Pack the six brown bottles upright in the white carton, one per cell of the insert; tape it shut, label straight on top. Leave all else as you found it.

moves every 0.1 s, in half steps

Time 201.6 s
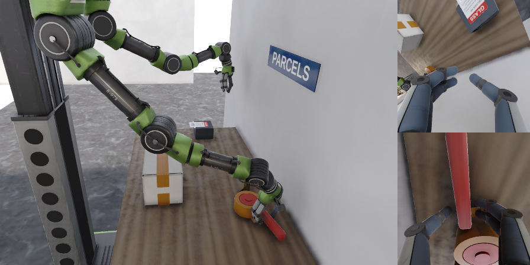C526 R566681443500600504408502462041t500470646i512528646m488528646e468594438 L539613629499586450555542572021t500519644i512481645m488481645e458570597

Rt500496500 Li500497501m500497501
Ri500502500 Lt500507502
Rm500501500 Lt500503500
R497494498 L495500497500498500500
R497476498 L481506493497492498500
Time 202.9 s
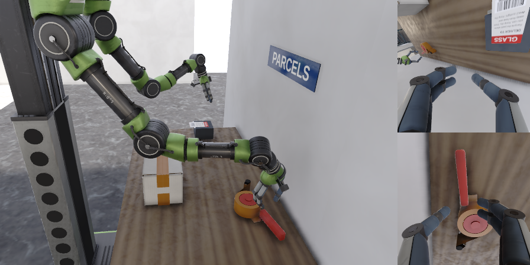C526 R565661443501600503408502461050t500466646i512533647m488533647e462599439 L512627622534574442515557581028t500523645i512478646m488478646e429602586

L375578472464416495500
L386578476464416495500
L395578482465414493500
L407578489465414493500
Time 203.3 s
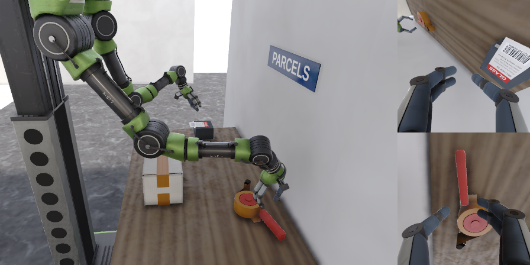C526 R565660443500600503408502461050t500466646i512533647m488533647e462599439 L495639618561561451483572568028t500523645i512478646m488478646e407614571

L417578495465414493500
L429578502465416493500
L438578507466416494500
L446576512466416494500
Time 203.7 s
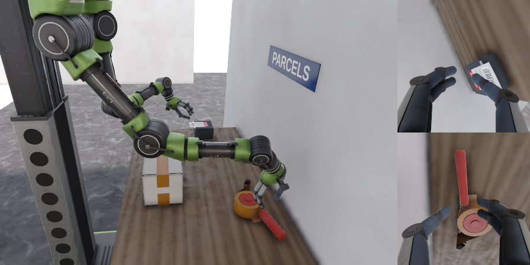C526 R565660443500600503408502461050t500466646i512533647m488533647e463599439 L483651618582551473461583539028t500523645i512478646m488478646e394618557

L455574517466418494500
L463566520471426494500
L470558519475436495500
L476544516481450496500
